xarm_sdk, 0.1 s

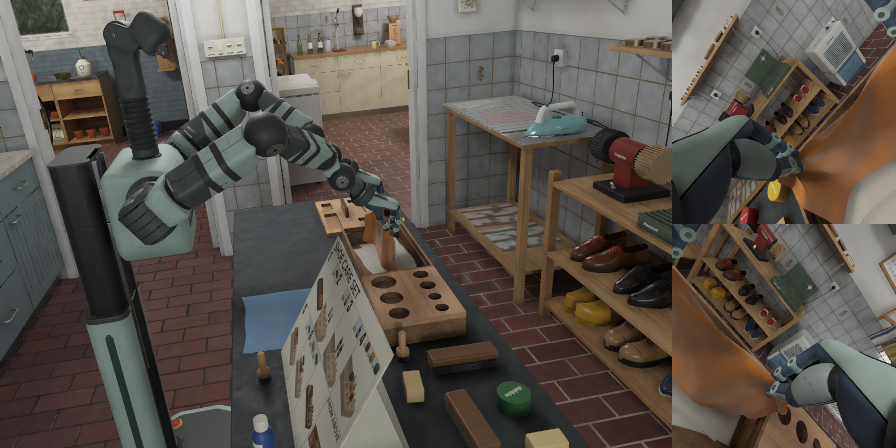R 628 -66 155, 13 0 -99, 99 -3 13, 0, tips 13 32 106, 19 43 106, 5 43 106, -11 38 102. L 634 110 157, 14 -1 -99, -99 4 -14, 0, tips 13 -33 106, 19 -44 106, 5 -43 106, -11 -39 103. Base. Camera 293 -1327 728, 14 91 -39, 98 -18 -8
right.set_servo_cartesian([627.5, -65.9, 154.6, 172.5, -0.2, 88.3])
right.set_gripper_position(0)
right.move_thumb(13.3, 31.9, 105.5)
right.move_index(18.6, 43.4, 105.9)
right.move_middle(4.6, 43.2, 106.3)
right.move_ring(-10.7, 38.4, 102.2)
left.set_servo_cartesian([633.7, 109.9, 156.7, -171.9, 0.0, -92.2])
left.set_gripper_position(0)
left.move_thumb(13.1, -32.8, 105.7)
left.move_index(18.8, -44.2, 106.2)
left.move_middle(4.7, -43.0, 106.2)
left.move_ring(-10.8, -39.0, 102.7)
base.move(0.0, 0.0, 0.0)

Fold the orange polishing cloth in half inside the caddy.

right.set_servo_cartesian([630.9, -66.8, 155.8, 171.8, -0.1, 88.3])
right.set_gripper_position(2)
right.move_thumb(17.2, 68.8, 84.6)
right.move_index(14.9, 21.6, 94.9)
right.move_middle(4.3, 31.8, 99.1)
right.move_ring(-10.6, 38.2, 102.1)
left.set_servo_cartesian([637.2, 110.3, 157.9, -171.3, -0.1, -92.2])
left.move_thumb(17.6, -69.9, 84.8)
left.move_index(14.9, -21.8, 95.1)
left.move_middle(4.8, -31.8, 99.1)
left.move_ring(-10.8, -38.6, 102.5)
base.move(-0.1, 0.1, 0.0)
